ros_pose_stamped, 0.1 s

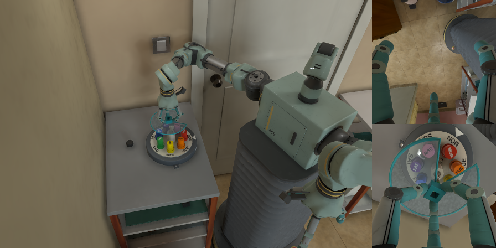R 351 -419 1000, 0 0 -100, 34 94 0, 28, tips 0 -19 145, 21 11 145, -20 11 145. L 337 301 1220, 0 0 -100, 0 -100 0, 142, tips 0 82 147, 71 -41 147, -71 -41 147. Base. Camera 799 439 1930, -38 -60 -71, -85 53 0
right_pose: {position: {x: 0.3509, y: -0.4189, z: 0.9997}, orientation: {x: 0.174, y: 0.985, z: 0.000, w: 0.002}}
right_gripper: {position: 0.0278}
right_thumb: {thumb_x: 0.0000, thumb_y: -0.0194, thumb_z: 0.1449}
right_index: {index_x: 0.0206, index_y: 0.0114, index_z: 0.1450}
right_middle: {middle_x: -0.0199, middle_y: 0.0110, middle_z: 0.1449}
left_pose: {position: {x: 0.3373, y: 0.3011, z: 1.2200}, orientation: {x: 1.000, y: 0.001, z: -0.001, w: 0.000}}
left_gripper: {position: 0.1421}
left_thumb: {thumb_x: 0.0000, thumb_y: 0.0820, thumb_z: 0.1466}
left_index: {index_x: 0.0711, index_y: -0.0410, index_z: 0.1465}
left_middle: {middle_x: -0.0711, middle_y: -0.0410, middle_z: 0.1465}
base: {forward: 0.0000, left: 0.0000, turn_left: 0.000}

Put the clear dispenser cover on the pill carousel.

right_pose: {position: {x: 0.3471, y: -0.4103, z: 0.9863}, orientation: {x: 0.178, y: 0.984, z: 0.000, w: 0.002}}
right_gripper: {position: 0.0133}
right_thumb: {thumb_x: 0.0000, thumb_y: -0.0084, thumb_z: 0.1399}
right_index: {index_x: 0.0037, index_y: 0.0032, index_z: 0.1369}
right_middle: {middle_x: -0.0029, middle_y: 0.0040, middle_z: 0.1370}
left_pose: {position: {x: 0.3372, y: 0.3009, z: 1.2200}, orientation: {x: 1.000, y: 0.001, z: 0.000, w: 0.000}}
base: {forward: 0.0000, left: 0.0001, turn_left: 0.000}
